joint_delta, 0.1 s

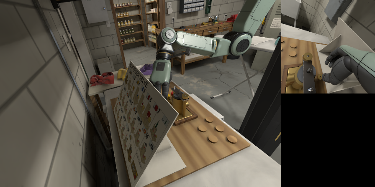R joints -19 14 95 32 -87 -54, 531 281 134, 1 2 -100, 21 98 3, 34, tips 19 29 149, 31 82 150, 8 82 150, -13 49 79. Torso joints 806. Base. Camera 499 752 476, 24 -80 -55, -97 -20 -13

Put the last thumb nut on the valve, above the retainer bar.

R511537423533479397500t500500500i500501500m500500500r500500500 B500500500
